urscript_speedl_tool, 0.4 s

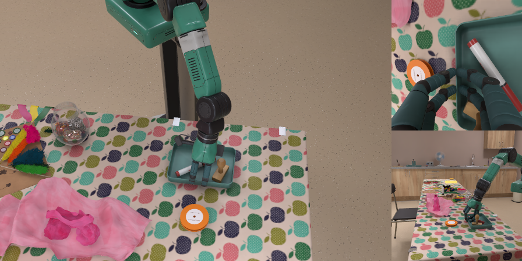R -1 1070 694, -17 93 -32, 12 34 93, 0, tips 18 -7 147, 18 7 145, -18 9 146, -18 -7 146. Camera 1099, -1 77 64, 100 1 0

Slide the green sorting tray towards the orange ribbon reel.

speedl(in_tool([-0.001, 0.000, 0.000, 0.00, 0.00, 0.00]), a=5)
rq_move(239)
set_thumb([0.000, -0.031, 0.008])
set_index([0.000, 0.026, 0.005])
set_middle([0.000, 0.033, 0.009])
set_ring([0.000, -0.028, 0.008])
